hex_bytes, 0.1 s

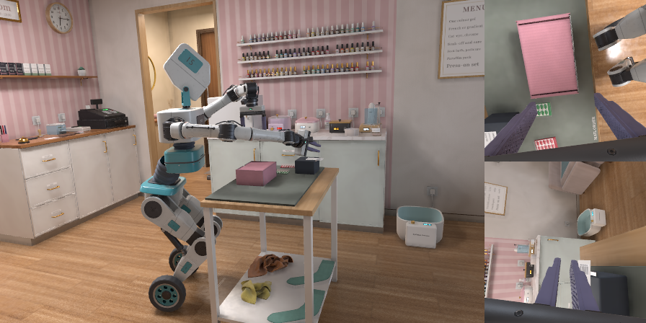R 384 338 1921, 67 34 66, -25 94 -23, 18. L 52 266 1967, 3 100 -1, -93 3 37, 104. Base. Camera 496, -1 20 98, 100 5 0

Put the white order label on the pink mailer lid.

803864824800800800DC77FF80086F8008008002F2800800800
